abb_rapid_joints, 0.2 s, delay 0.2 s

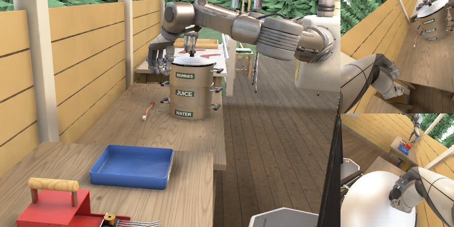R joints 74 60 -50 75 120 -88 -61, 691 -288 365, -1 1 -100, -8 100 1, 30, tips 15 28 134, 26 74 135, 6 75 135, -11 69 131. L joints 42 94 -29 115 101 -60 1, 580 421 393, 0 0 -100, -82 57 0, 32, tips 15 -27 134, 25 -75 135, 6 -75 136, -11 -75 131. Torso joints 726. Base. Camera 108 1605 660, 33 -89 -32, -93 -36 2
T_ROB_R: MoveAbsJ [73.5,59.7,-50.1,75.0,119.6,-88.1,-61.0], vmax, fine, tool0;
T_ROB_R: g_MoveTo 30.3;
T_ROB_R: Set_thumb [14.9,28.1,133.6];
T_ROB_R: Set_index [26.1,73.9,135.4];
T_ROB_R: Set_middle [6.2,75.2,135.2];
T_ROB_R: Set_ring [-11.1,69.3,131.4];
T_ROB_L: MoveAbsJ [41.8,94.0,-28.9,115.4,100.5,-59.7,0.8], vmax, fine, tool0;
T_ROB_L: g_MoveTo 31.8;
T_ROB_L: Set_thumb [14.6,-26.8,134.2];
T_ROB_L: Set_index [24.9,-75.0,135.1];
T_ROB_L: Set_middle [6.2,-74.5,135.5];
T_ROB_L: Set_ring [-11.3,-75.2,131.1];
Set_torso [726.4];
Set_base [0.0,0.0,0.0];

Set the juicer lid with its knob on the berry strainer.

T_ROB_R: MoveAbsJ [72.6,59.7,-50.1,75.4,119.1,-87.4,-61.3], vmax, fine, tool0;
T_ROB_R: g_MoveTo 15.4;
T_ROB_R: Set_thumb [14.9,65.1,118.7];
T_ROB_R: Set_index [22.6,49.2,126.5];
T_ROB_R: Set_middle [6.3,62.0,130.7];
T_ROB_L: MoveAbsJ [41.7,94.1,-28.9,115.5,100.6,-59.6,0.8], vmax, fine, tool0;
T_ROB_L: g_MoveTo 31.3;
T_ROB_L: Set_thumb [14.5,-26.8,134.2];
T_ROB_L: Set_middle [6.1,-74.6,135.5];
T_ROB_L: Set_ring [-11.3,-75.9,131.2];
Set_base [0.0,-0.1,0.0];
